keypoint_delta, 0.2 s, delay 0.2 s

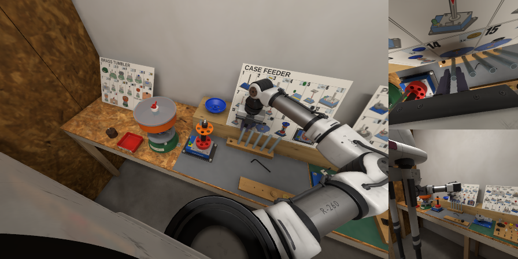R 245 524 446, 1 100 0, 93 -1 -36, 14. Base. Camera 670, 0 77 64, 100 0 0

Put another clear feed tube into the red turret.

R492462501504499499495499502 B500500500
